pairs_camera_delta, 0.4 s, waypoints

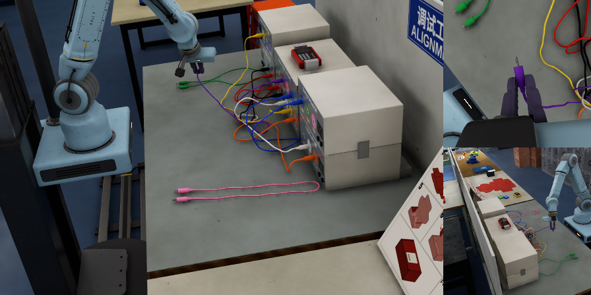R -82 -261 1916, 19 57 80, 97 2 -25, 11. Base. Camera 889, -11 -85 -51

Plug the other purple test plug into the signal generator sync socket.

position x=+29 y=-35 z=+12 rotation rx=+2.9 ry=+20.8 rz=+12.5 grip=-11
